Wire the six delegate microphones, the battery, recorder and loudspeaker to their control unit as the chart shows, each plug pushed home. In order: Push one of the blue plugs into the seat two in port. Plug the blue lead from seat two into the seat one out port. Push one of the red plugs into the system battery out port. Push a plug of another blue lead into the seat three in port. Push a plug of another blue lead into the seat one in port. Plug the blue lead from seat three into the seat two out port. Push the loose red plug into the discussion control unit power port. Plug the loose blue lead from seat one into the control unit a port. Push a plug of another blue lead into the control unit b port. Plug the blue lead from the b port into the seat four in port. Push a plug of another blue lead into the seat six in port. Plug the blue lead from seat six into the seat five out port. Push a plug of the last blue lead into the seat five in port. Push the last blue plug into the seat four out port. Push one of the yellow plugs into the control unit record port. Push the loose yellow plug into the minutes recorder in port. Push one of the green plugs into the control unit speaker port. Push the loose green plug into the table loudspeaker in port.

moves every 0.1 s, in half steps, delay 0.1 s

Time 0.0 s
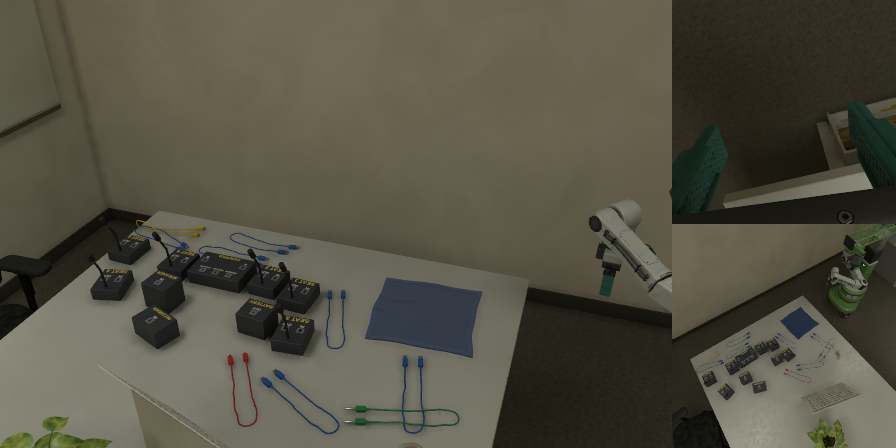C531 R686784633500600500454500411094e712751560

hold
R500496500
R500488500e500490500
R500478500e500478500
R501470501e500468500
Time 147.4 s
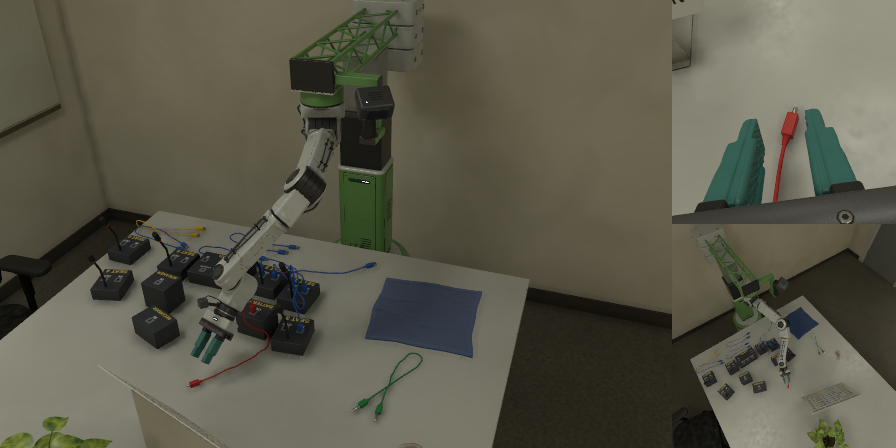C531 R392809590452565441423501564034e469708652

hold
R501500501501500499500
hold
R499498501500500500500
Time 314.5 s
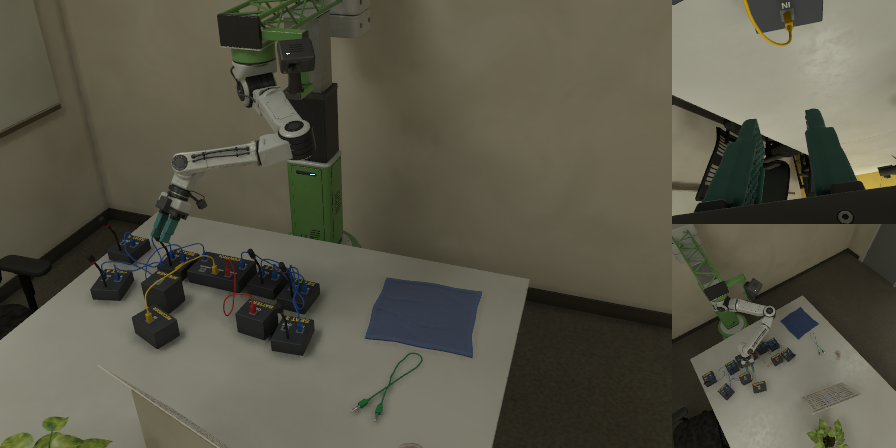C531 R359748657458578453575501433034e464683680

hold
hold
hold
B500503500
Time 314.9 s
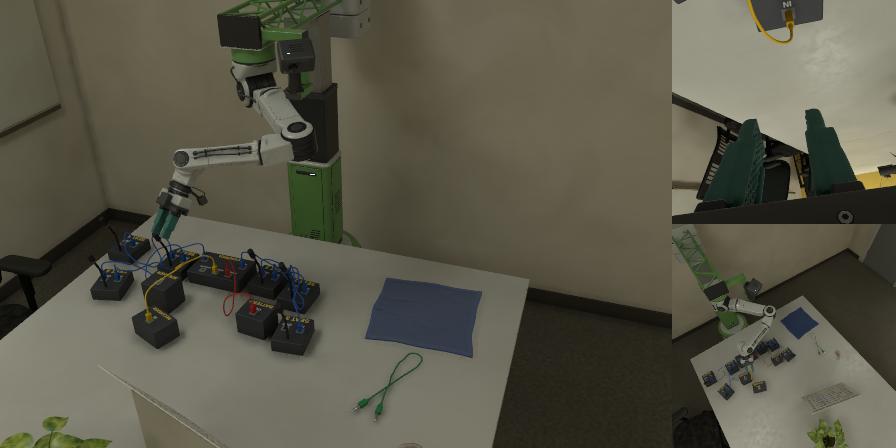C531 R359747658458578454575501433034e465684680

B500509500
B500515500
B500520500
B500525500
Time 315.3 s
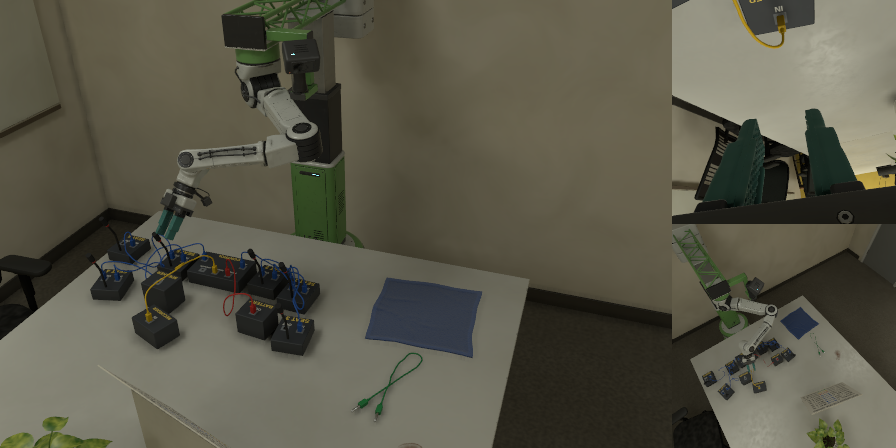C531 R364747656458578454575501433034e469684679

B500530500
B499536500
B499541501
B500544501
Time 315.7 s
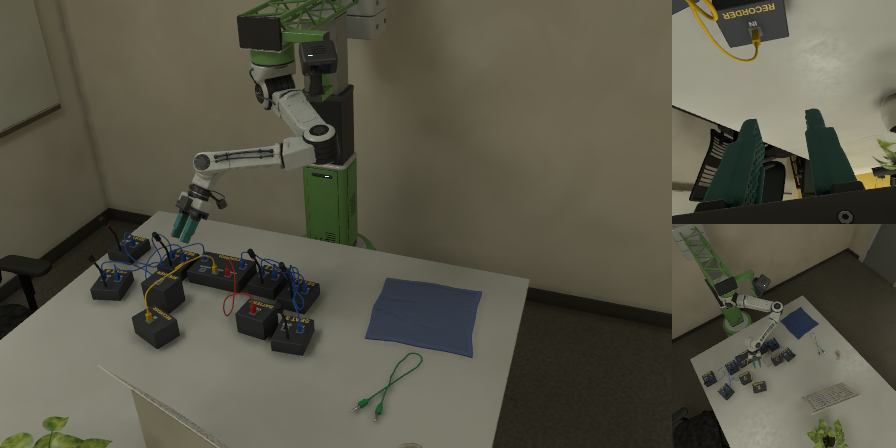C531 R377747651458578454575501433034e481684674

B500548500
B500552500
B499554501
B499556501
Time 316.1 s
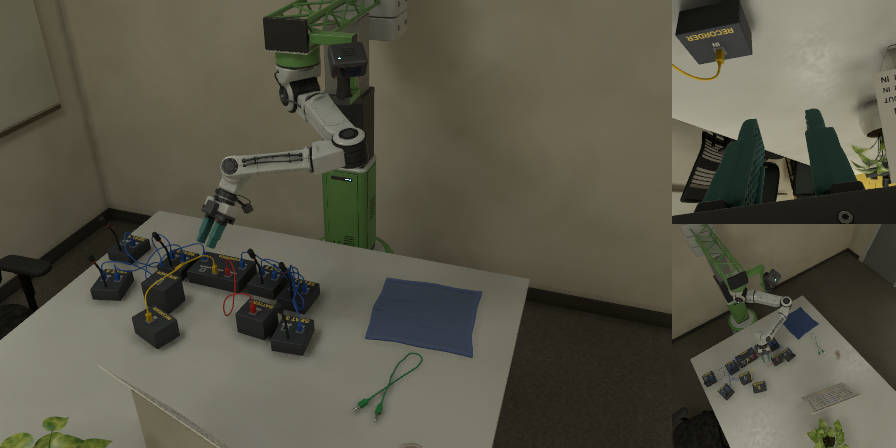C531 R398747643458578453575501434034e501684666

B500557500
B500558500
B500558501
B499557501
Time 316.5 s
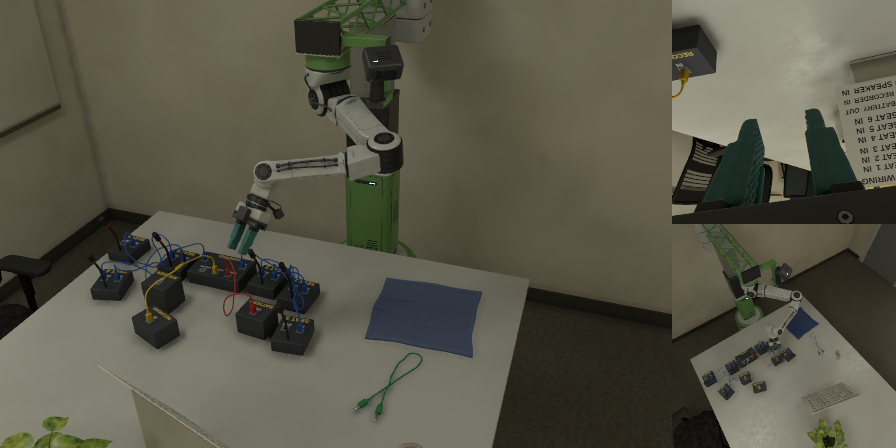C531 R422747633458578453575501434034e525684657

B499556500
B500555500
B500552501
B500549501
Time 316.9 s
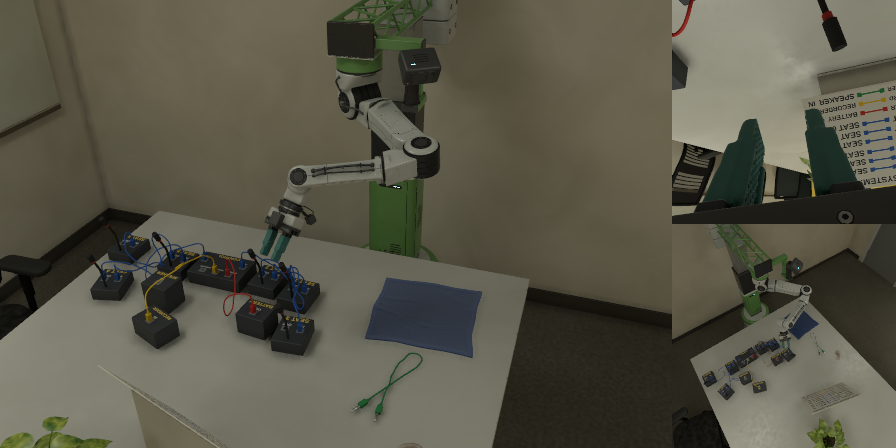C531 R446747624458578453575501434034e549684648

B499546500
B499542500
B500537500
B500532500
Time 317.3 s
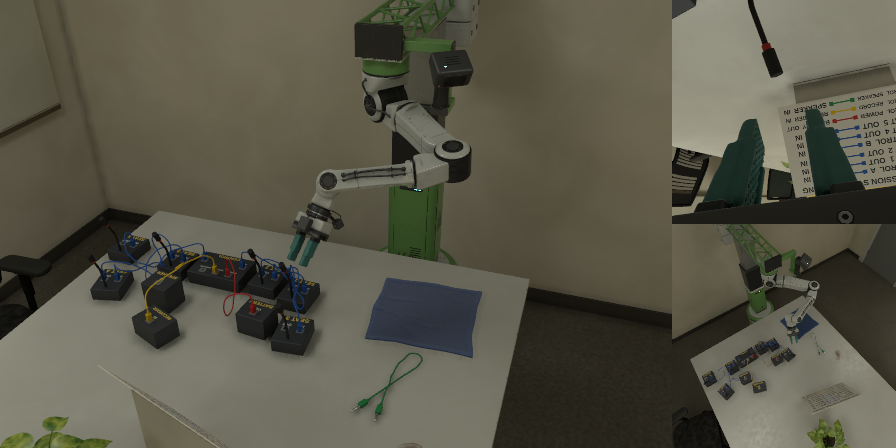C531 R462747618458578453575501434034e568684641

B500527501
B500521500
B500515500
B500510500
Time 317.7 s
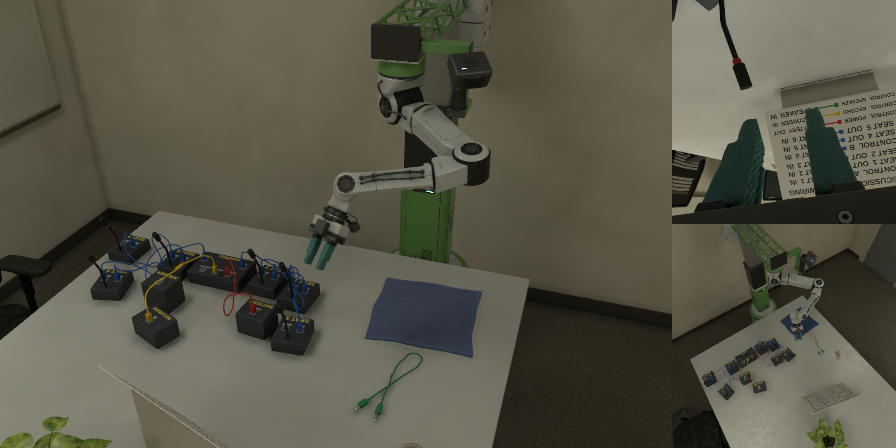C531 R474747613458578453575501434034e580684636

hold
hold
hold
hold
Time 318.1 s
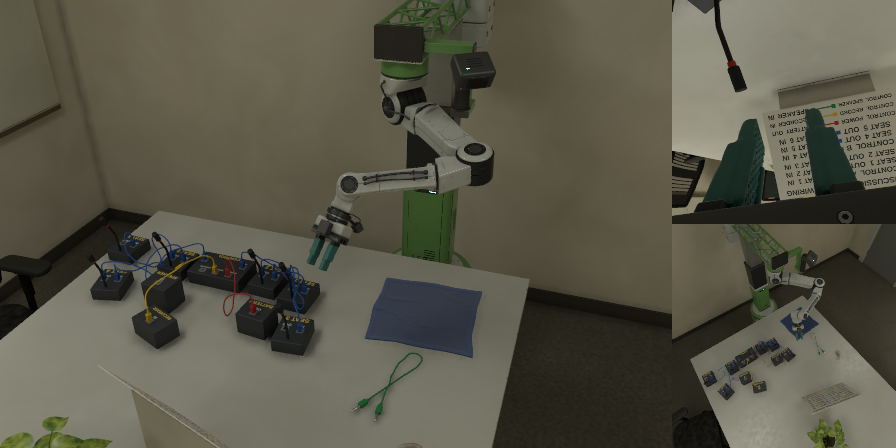C531 R476747613458578453575501434034e582684635

R507508493506488506500
R512516486510474513500
R519524479512462519500
R522528474516456523500
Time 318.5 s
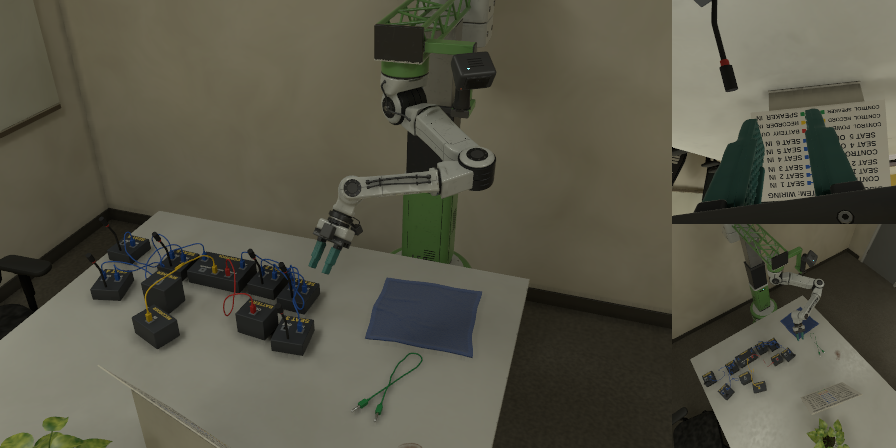C531 R477749611459578452581507441034e583688637

R525532471518452527500e520566530
R526532472518450527500
R525532474516452529500
R523532472516452529500
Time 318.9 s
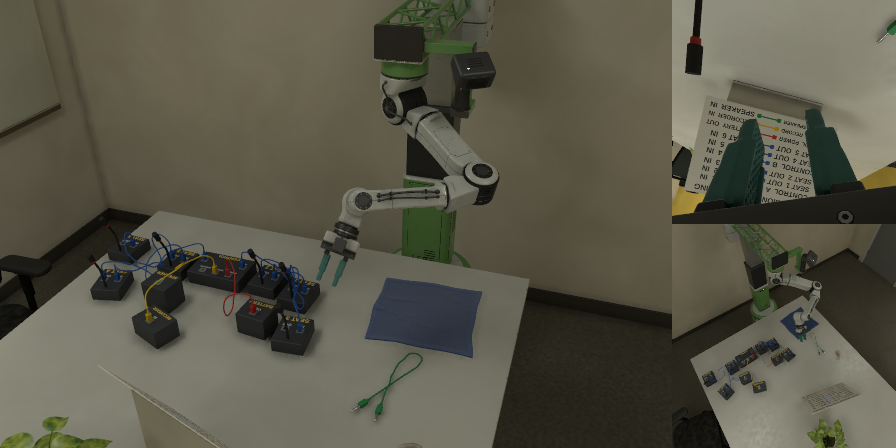C531 R483756605462576448592531478034e587702643

R525532471516452529500e509568541
R526532472515452530500e507564543
R526532472515454530500e506564547
R525532474515454530500e499566548
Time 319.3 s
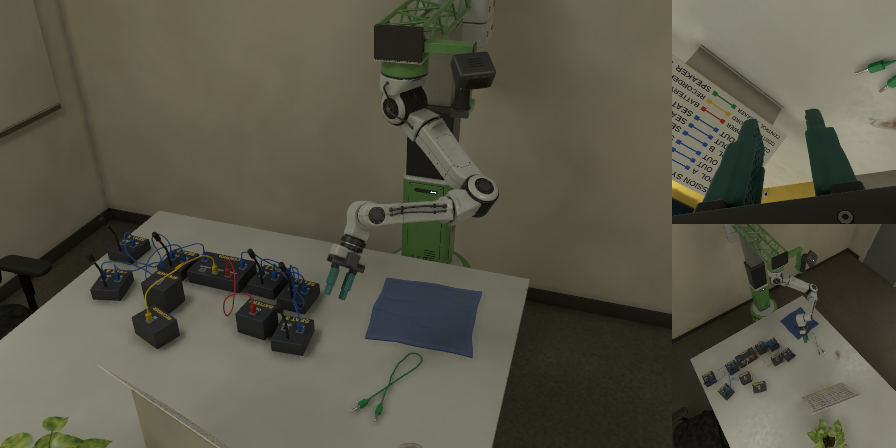C531 R488763598464575444584551515034e589717652

R525532474513454531500e495564549
R525534474515454533500e492562552
R525534474513454534500e486560552
R525534471513454534500e482558550
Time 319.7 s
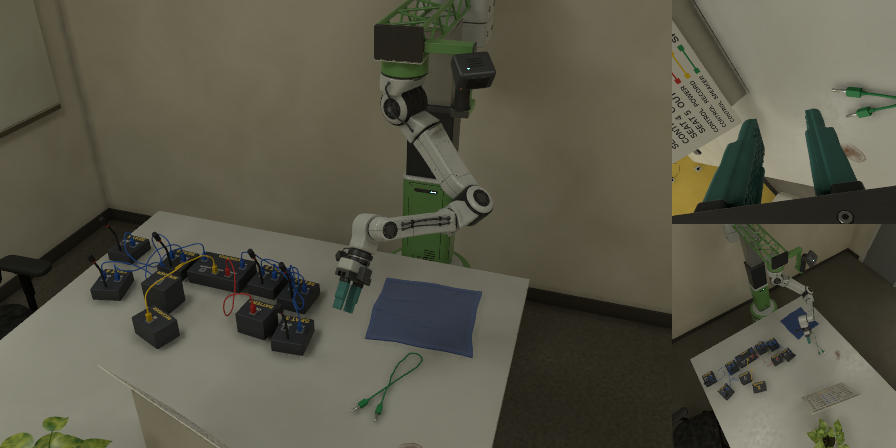C531 R493771593467573441560565547034e589731662

R526534472512454533500e478554549
R525532474513454534500
R525534474512456536500
R526536472512456536500
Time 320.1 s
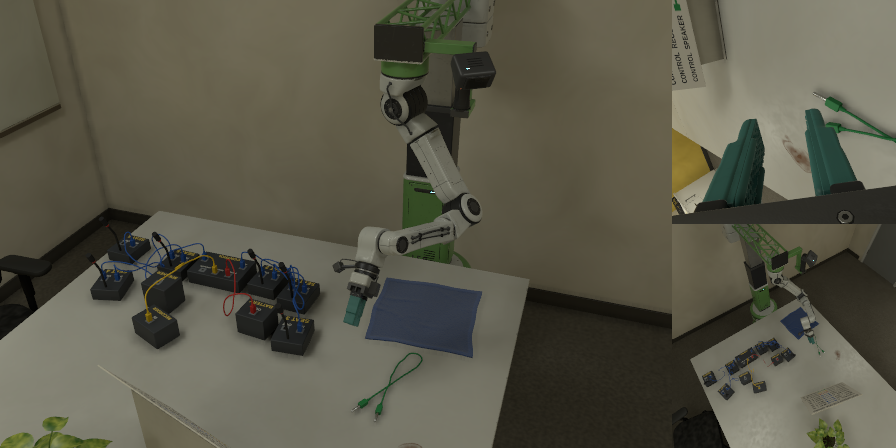C531 R498777587469571437528570566034e584742673

R526534472512456536500e465540542
R523534472512456536500e464536537
R525536474510456537500e461534534
R525536474510456537500e460530533
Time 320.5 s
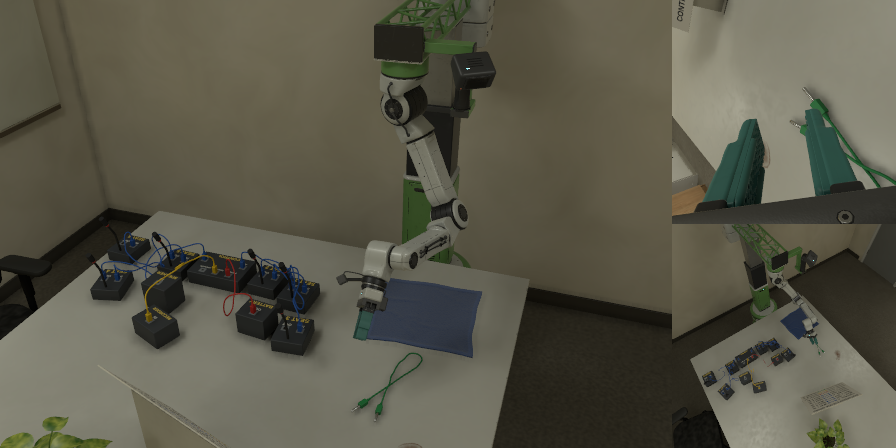C531 R504786581471569434481564575034e576751682

R526536472508456537500e460524527
R525538474509458538500
R525538474509458538500
R523538472509458538500
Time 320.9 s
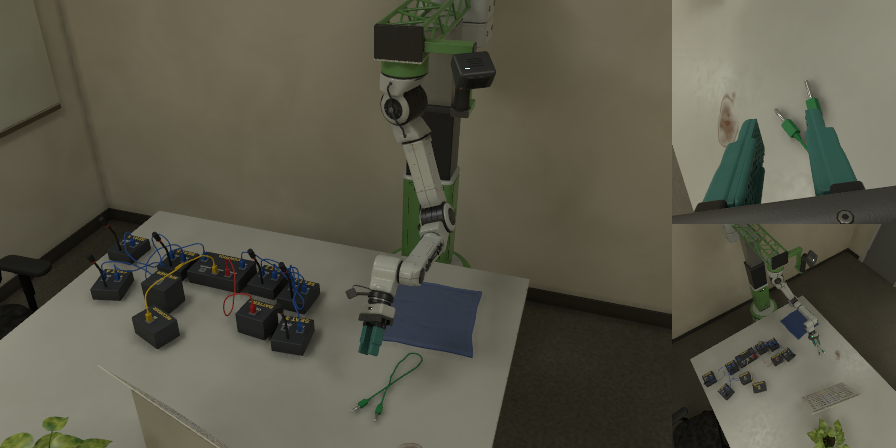C531 R510794575474566430442547566034e568757688

R523540472508458540500
R526540472508460540500e466510505
R526544472506460541500e459512506
R523548475508462540500e459508500
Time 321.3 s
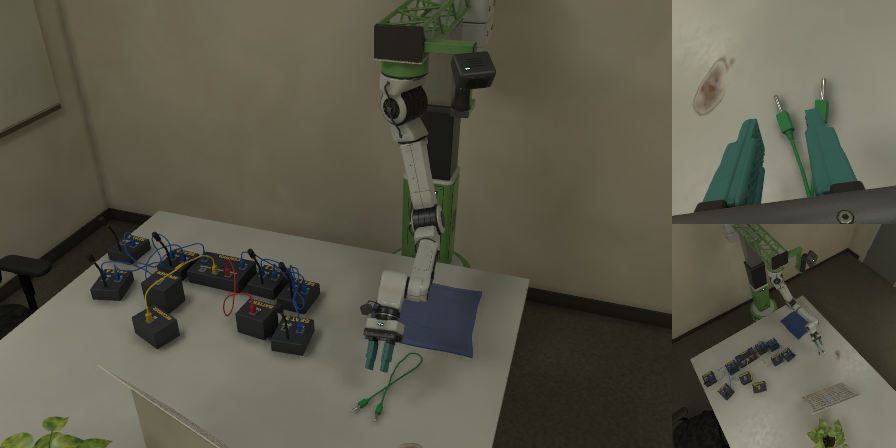C531 R515802569477564427414522546034e561759689

R519548482506468533500e469504496
R513540488502478523500e480500494
R506524494500488511500e490500496
R503508497500496503500e496500498
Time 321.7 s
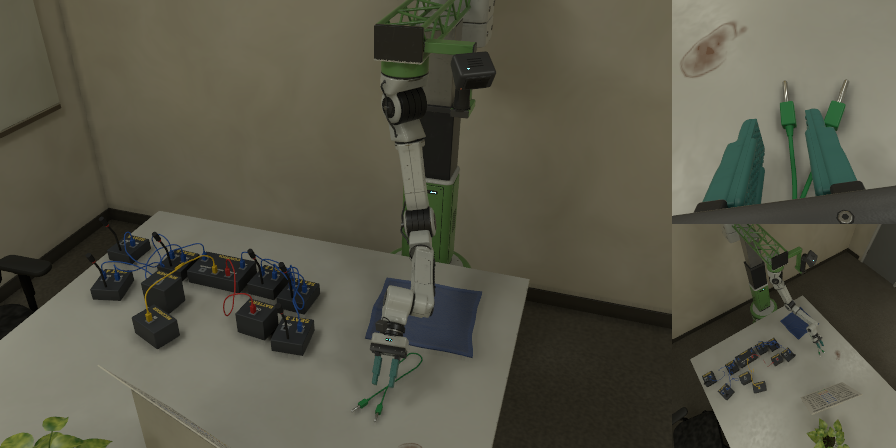C531 R518812565478562424404500528034e555760688

hold
hold
R488522476500506500500e501484460
R477544453500512500500e503466419
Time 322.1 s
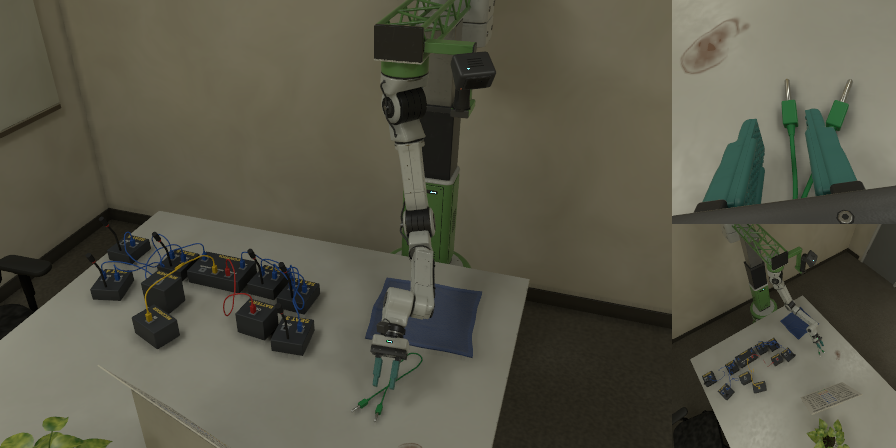C531 R518813564478562424404500527034e554760688

R483544456e502462421
R492532474
R497520489
R500514494
